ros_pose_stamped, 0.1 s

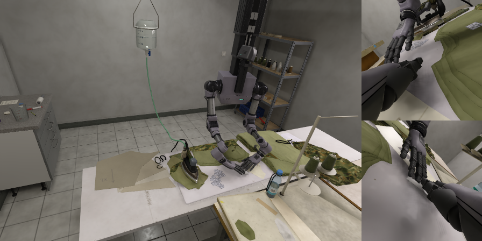R 508 -82 783, 13 15 -98, 17 97 18, 29, tips 56 104 75, 30 142 98, 5 153 102, -20 144 97, -44 122 85. L 410 106 759, 0 -23 -97, -55 81 -20, 29, tips 56 -104 74, 30 -143 97, 5 -154 102, -20 -145 97, -44 -123 85. Base. Camera 1617 -643 1890, -86 10 -50, 8 99 7
right_pose: {position: {x: 0.5079, y: -0.0819, z: 0.7831}, orientation: {x: 0.090, y: 0.991, z: 0.083, w: 0.060}}
right_gripper: {position: 0.0289}
right_thumb: {thumb_x: 0.0558, thumb_y: 0.1037, thumb_z: 0.0747}
right_index: {index_x: 0.0302, index_y: 0.1421, index_z: 0.0977}
right_middle: {middle_x: 0.0050, middle_y: 0.1532, middle_z: 0.1025}
right_ring: {ring_x: -0.0201, ring_y: 0.1443, ring_z: 0.0974}
right_little: {little_x: -0.0443, little_y: 0.1221, little_z: 0.0854}
left_pose: {position: {x: 0.4099, y: 0.1064, z: 0.7589}, orientation: {x: 0.285, y: -0.951, z: 0.113, w: 0.032}}
left_gripper: {position: 0.0295}
left_thumb: {thumb_x: 0.0556, thumb_y: -0.1038, thumb_z: 0.0743}
left_index: {index_x: 0.0303, index_y: -0.1429, index_z: 0.0972}
left_middle: {middle_x: 0.0050, middle_y: -0.1536, middle_z: 0.1017}
left_ring: {ring_x: -0.0202, ring_y: -0.1452, ring_z: 0.0972}
left_little: {little_x: -0.0445, little_y: -0.1229, little_z: 0.0847}
base: {forward: 0.0000, left: 0.0000, turn_left: 0.000}

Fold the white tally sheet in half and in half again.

right_pose: {position: {x: 0.5065, y: -0.0825, z: 0.7823}, orientation: {x: 0.089, y: 0.991, z: 0.083, w: 0.060}}
right_gripper: {position: 0.0295}
right_thumb: {thumb_x: 0.0552, thumb_y: 0.1038, thumb_z: 0.0743}
right_index: {index_x: 0.0307, index_y: 0.1424, index_z: 0.0970}
right_middle: {middle_x: 0.0050, middle_y: 0.1533, middle_z: 0.1024}
right_ring: {ring_x: -0.0204, ring_y: 0.1441, ring_z: 0.0975}
right_little: {little_x: -0.0445, little_y: 0.1220, little_z: 0.0850}
left_pose: {position: {x: 0.4059, y: 0.1072, z: 0.7543}, orientation: {x: 0.286, y: -0.952, z: 0.102, w: 0.042}}
left_gripper: {position: 0.0282}
left_index: {index_x: 0.0306, index_y: -0.1432, index_z: 0.0965}
left_middle: {middle_x: 0.0050, middle_y: -0.1507, middle_z: 0.1052}
left_ring: {ring_x: -0.0192, ring_y: -0.1374, ring_z: 0.1046}
left_little: {little_x: -0.0442, little_y: -0.1239, little_z: 0.0840}
base: {forward: 0.0002, left: -0.0001, turn_left: 0.000}
